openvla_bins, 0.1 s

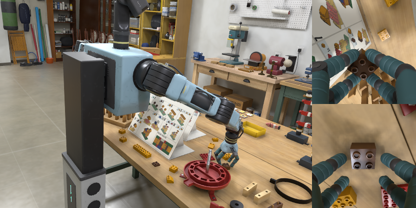R 358 303 1343, -8 89 45, -99 -3 -12, 45, tips 19 -31 131, 19 30 131, -19 30 131, -19 -30 131. L -132 -27 1581, -7 94 32, -96 3 -28, 6, tips 19 9 131, 19 -14 131, -19 -11 130, -19 10 130. Base. Camera 1501, 7 -94 -33

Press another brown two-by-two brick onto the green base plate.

128 128 128 128 128 128 55 128 133 128 128 123 128 128 123 128 128 133 128 128 128 128 128 128 128 0 128 128 128 128 128 128 128 128 128 128 128 128 128 128 128
